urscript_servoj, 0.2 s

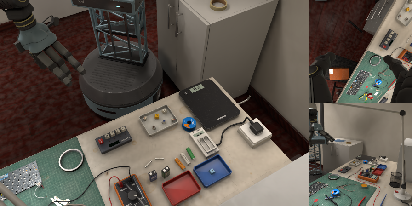R joints -3 27 7 94 8 56 -65, 741 153 995, 4 18 -98, 33 93 19, 124, tips 0 -76 176, 30 125 157, 0 71 178, -30 125 157. Torso joints 397. Camera 1286 708 1657, -59 -21 -78, -29 96 -3
servoj([-0.0527, 0.4626, 0.1302, 1.6483, 0.1441, 0.9711, -1.1402])
rq_move(47)
set_thumb([0.000, -0.076, 0.176])
set_index([0.030, 0.125, 0.157])
set_middle([0.000, 0.071, 0.178])
set_ring([-0.030, 0.125, 0.157])
set_torso([0.397])

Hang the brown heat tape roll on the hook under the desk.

servoj([-0.0118, 0.4549, 0.1412, 1.6927, 0.2950, 0.8638, -1.0460])
rq_move(74)
set_thumb([0.000, -0.070, 0.176])
set_middle([0.000, 0.060, 0.178])
